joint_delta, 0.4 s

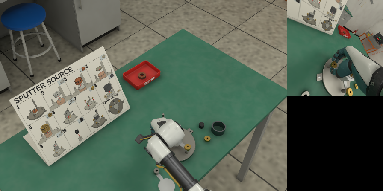R joints 25 13 82 -8 -71 28, 568 -383 66, 3 -5 -100, 87 -49 5, 25, tips 15 27 124, 25 66 125, 6 67 125, -10 42 56, -22 42 51. Torso joints 392. Base. Camera 35 178 1166, 50 -45 -74, -68 -73 -1

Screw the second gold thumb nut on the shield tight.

R442458527373633448502t500499500i499502500m500501500r500499506l501498505 B500500500
